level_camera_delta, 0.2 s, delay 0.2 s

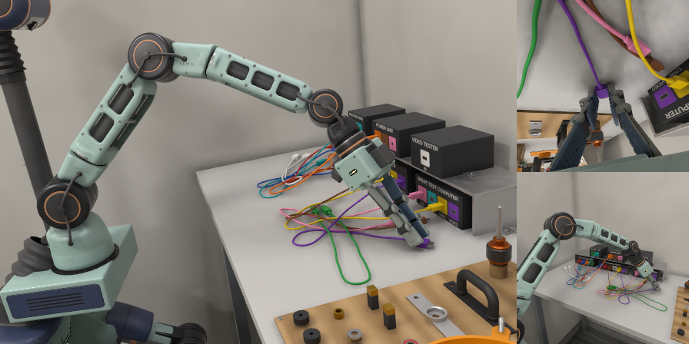R 230 417 794, 46 81 -36, 62 0 78, 19. Base. Camera 444, -4 32 95, 99 14 0

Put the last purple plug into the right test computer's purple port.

R502480503500470500481
